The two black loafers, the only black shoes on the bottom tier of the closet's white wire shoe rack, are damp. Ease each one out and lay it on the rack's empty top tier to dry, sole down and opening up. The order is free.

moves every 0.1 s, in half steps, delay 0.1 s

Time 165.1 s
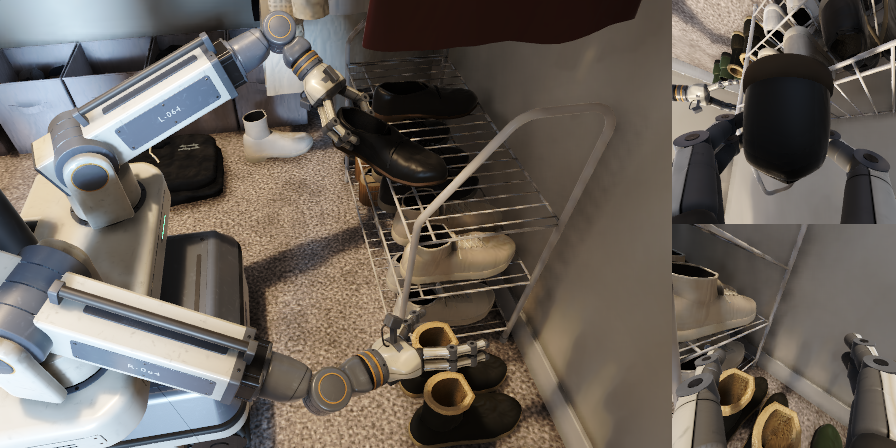C547 R546679355584516551553459426126t500425646i512574647m488574647e471660327 L514637444569560459551501586059t500536645i512459646m488460647e451607458

L564512534502448500500
L562514534502448500500
L560514534500448500500
L557512531500450498500
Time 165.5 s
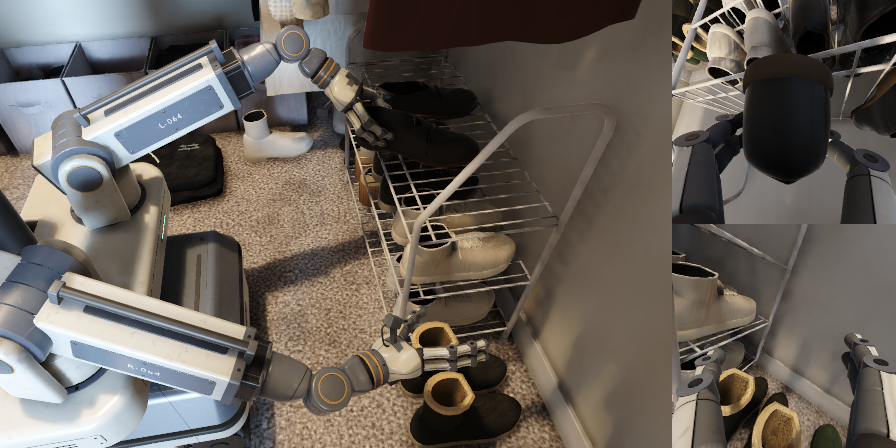C547 R546679355584516551553459426126t500425646i512574647m488574647e471660327 L527640451578561486517501599059t500536645i512459646m488460647e457609452

L549510526502456498500
L541508523502462500500
L536508521500470500500
L531510514500478498500
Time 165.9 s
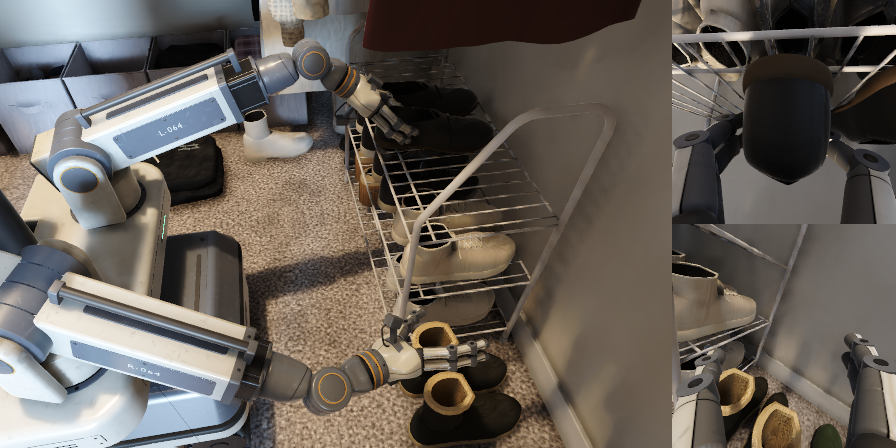C547 R546679355584516551553459426126t500425646i512574647m488574647e471660327 L537643456578562507490501600059t500536645i512459646m488460647e465610446

L523514509502486498500
L512516503
L504512502
hold
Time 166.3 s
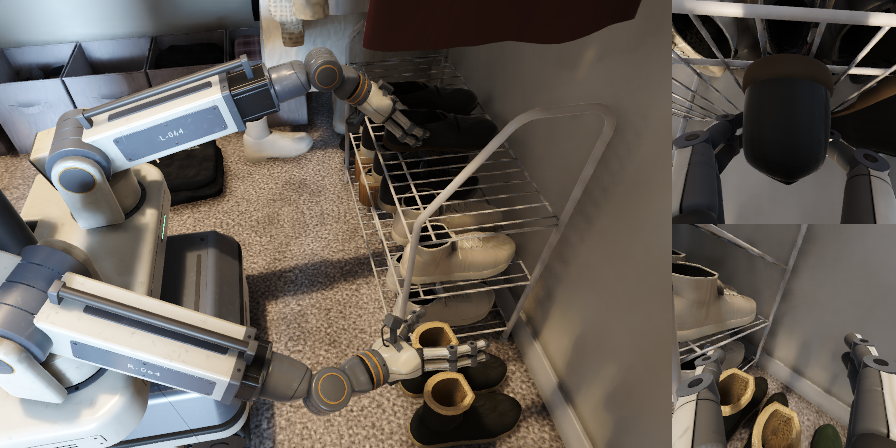C547 R546679355584516551553459426126t500425646i512574647m488574647e471660327 L540646458578561513484500599059t500536645i512459646m488460647e468613445

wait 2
L500498500t500484497i500513499m500513498
L498496500t500499500i500500501m500500501
L498496500t500501500i500499500m500499500
Lt500502500i500498500m500498500
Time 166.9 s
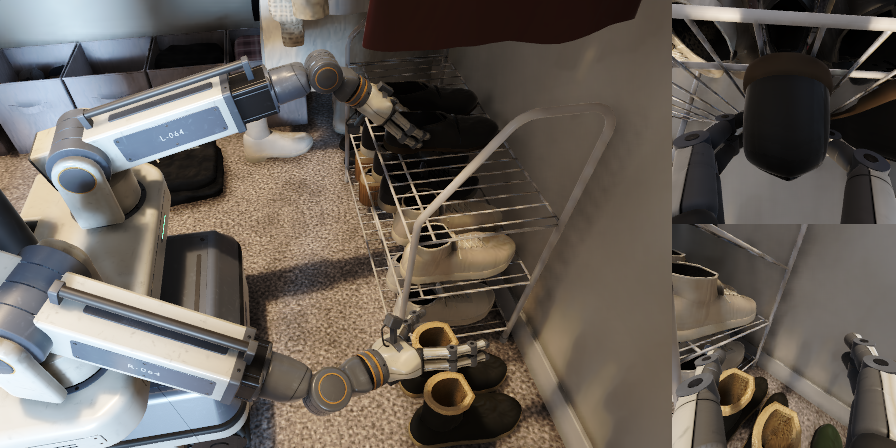C547 R546679355584516551553459426126t500425646i512574647m488574647e471660327 L540646458578561513484500599062t500537645i512458647m488459647e468613445

L494496499500500502500t500503500i500497500m500497500
L488496499498500504500t500510500i500493500m500493500
L476492495497500508500t500518500i500485500m500485500
L463488493499500510500t500520500i500482500m500482500
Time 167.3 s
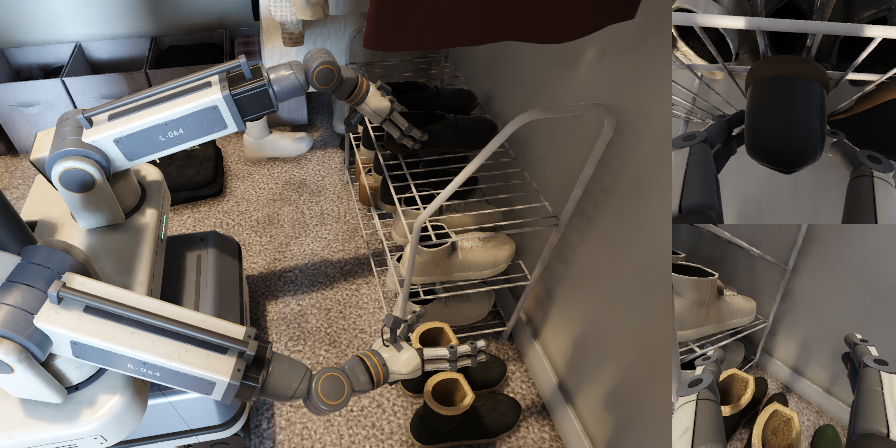C547 R546679355584516551553459426126t500425646i512574647m488574647e471660327 L538646458577563512484501599080t500547646i512450647m488451647e467612445

L447482491498500514500t500515500i500489500m500488500
L433482490498500520500m500494499
L421484486495500526500m500499499
L415490486494500530500
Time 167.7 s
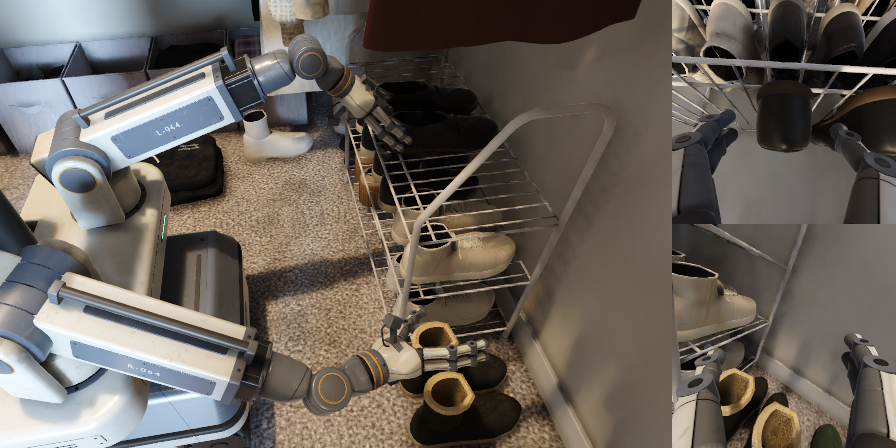C547 R546679355584516551553459426126t500425646i512574647m488574647e471660327 L527643456570571511484500599105t500561646i512439647m488439647e462608444

L417496486494500534500
L421502486494500534500
L431506487494500532500
L443506491495500528500
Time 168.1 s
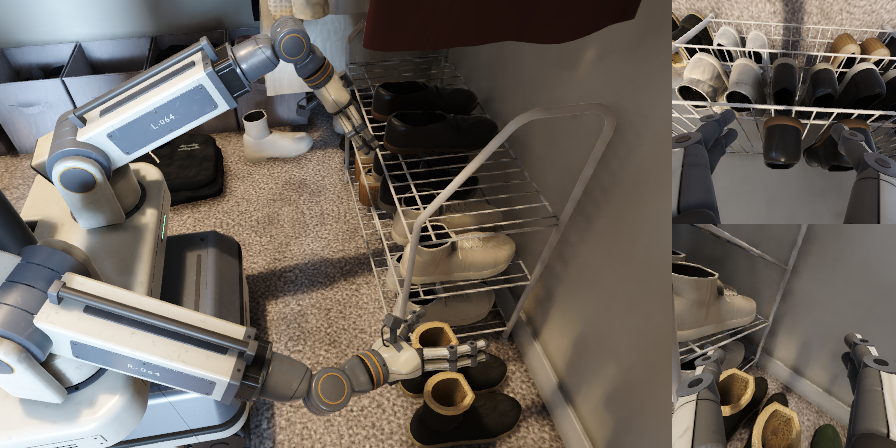C547 R546679355584516551553459426126t500425646i512574647m488574647e471660327 L510643453553585508484500599106t500562646i512439647m488440647e456601443

L459506493497500522500
L472504495498500514500
L486502496
hold
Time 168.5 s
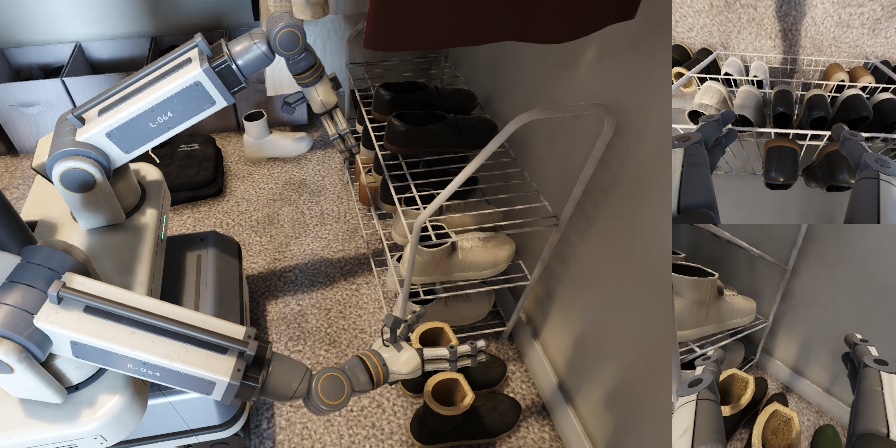C547 R546679355584516551553459426126t500425646i512574647m488574647e471660327 L502645452541591507484500599106t500562646i512439647m488440647e454599443

hold
hold
hold
hold
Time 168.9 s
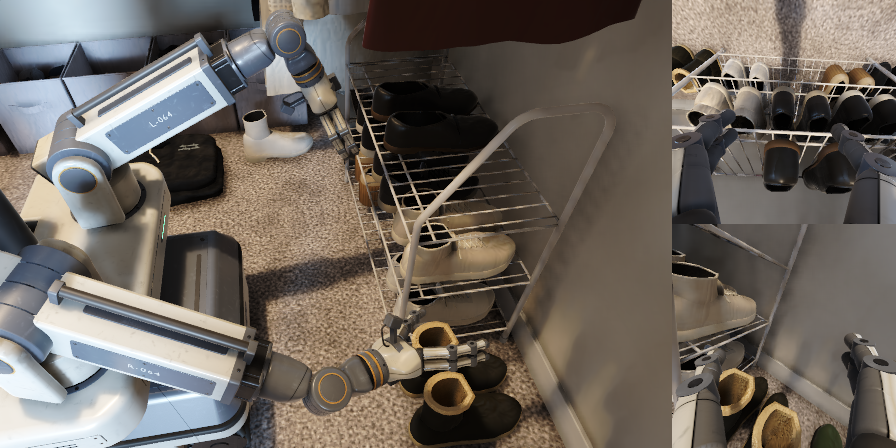C547 R546679355584516551553459426126t500425646i512574647m488574647e471660327 L502645452541591506484500599106t500562646i512439647m488440647e454599443

hold
hold
hold
hold
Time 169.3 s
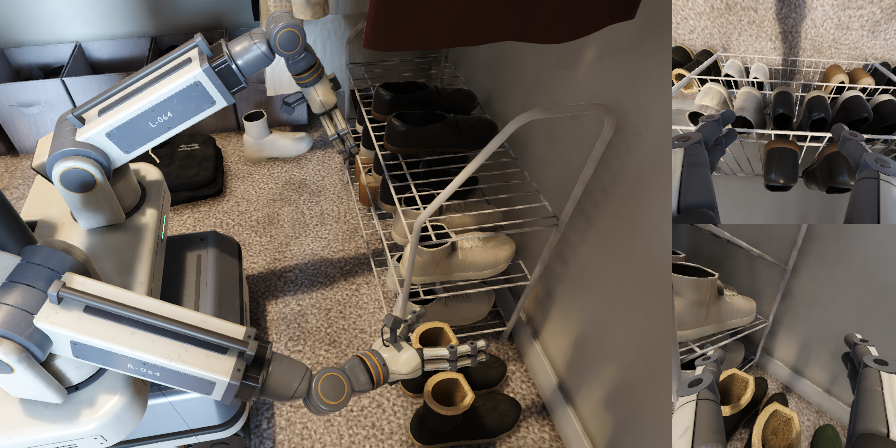C547 R546679355584516551553459426126t500425646i512574647m488574647e471660327 L502645452541591506484500599106t500562646i512439647m488440647e454599443

done
